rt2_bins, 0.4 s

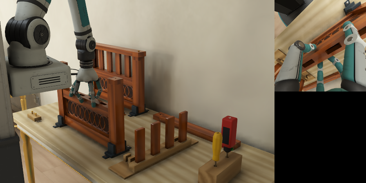R 335 161 192, -2 2 -100, 99 16 -1, 45, tips 0 -32 146, 93 -30 143, 18 24 146, -18 24 146, -93 -31 143. Base. Camera -218 -1112 650, 52 80 -30, 84 -55 -1

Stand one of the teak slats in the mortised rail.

0 128 122 177 128 128 107 203 128 135 128 128 128 128 125 123 128 131 124 128 128 128 128 128 128 128
